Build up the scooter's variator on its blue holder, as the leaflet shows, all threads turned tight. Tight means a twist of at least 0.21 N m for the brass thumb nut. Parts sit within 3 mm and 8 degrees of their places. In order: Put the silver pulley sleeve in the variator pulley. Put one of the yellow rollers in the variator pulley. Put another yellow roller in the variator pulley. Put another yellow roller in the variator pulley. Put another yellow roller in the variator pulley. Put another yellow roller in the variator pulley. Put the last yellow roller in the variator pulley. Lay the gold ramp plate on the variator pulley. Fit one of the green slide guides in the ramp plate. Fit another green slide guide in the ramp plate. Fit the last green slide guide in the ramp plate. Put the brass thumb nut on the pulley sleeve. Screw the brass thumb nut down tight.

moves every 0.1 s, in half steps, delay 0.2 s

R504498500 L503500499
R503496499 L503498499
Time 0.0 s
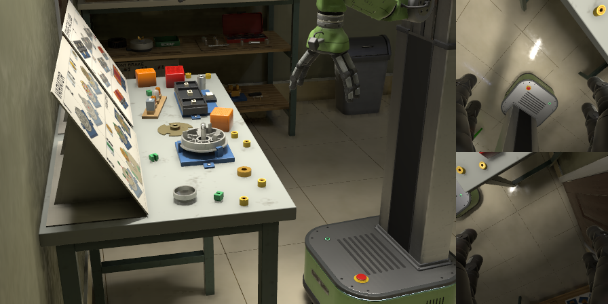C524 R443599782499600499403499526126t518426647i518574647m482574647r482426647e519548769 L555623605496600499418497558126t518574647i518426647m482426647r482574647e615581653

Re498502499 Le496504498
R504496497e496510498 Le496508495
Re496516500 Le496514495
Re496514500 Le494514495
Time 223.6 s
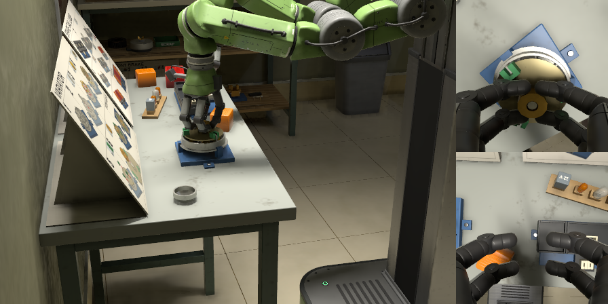C524 R479625647467594491474500597030t518477631i518523631m482523631r482477631e565598679 L484641589500600500546500589004t519510630i518491631m482489630r482511630e561587590

Lt499512502i500486499m500488500r500512501
Lt500507500i500488499m500489500r500508501
Lt500501500i500496501m500497501r500501501
Li500501501m500501501
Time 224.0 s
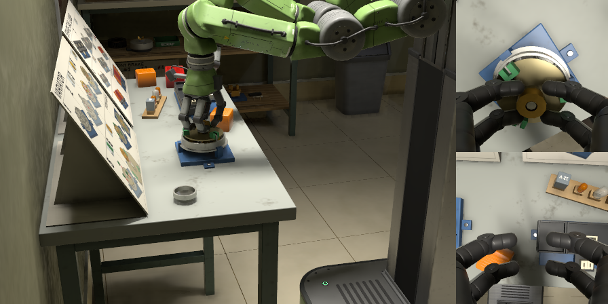C524 R479625647467594491474500597030t518477631i518523631m482523631r482477631e565598679 L484641589500600500546500589023t519520631i518481630m482482630r482520630e561587590

Lt500498500i500503501
Li500503500m500502500
Lr500499500
hold
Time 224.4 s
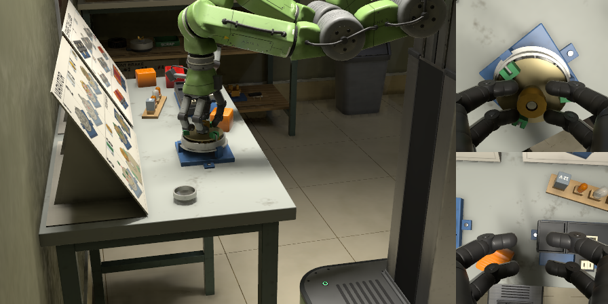C524 R479626647467594491474500597030t518477631i518523631m482523631r482477631e565598679 L484641589500600500546500589027t519521631i518478631m482479631r482521631e561587590

hold
L502498501500456500500
L502498501500412500500
Re498502499 L500498500500392500500e498506499
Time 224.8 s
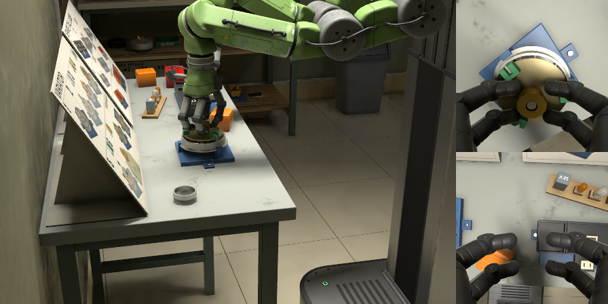C524 R479625647467594491474500597030t518477631i518523631m482523631r482477631e565598679 L484641589500600500544500590025t519520631i518480630m482479631r482521631e561587590

L500498500499390502500
L502500501499388502500
L504500501500388500500
L503498499500388500500
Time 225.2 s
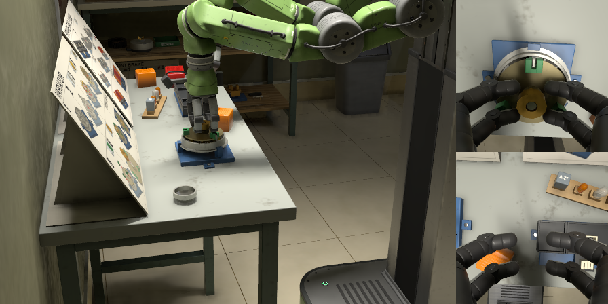C524 R479626647467594491474500597030t518477631i518523631m482523631r482477631e565598679 L484641589500600500469500595024t519520631i518480630m482479631r482520631e560589590

L503498499500388500500
L502498501500390500500
L502498501500390500500t500498500i500503500m500503500r500497500
L502498501500388500500t500496500i500505500m500505500r500495500
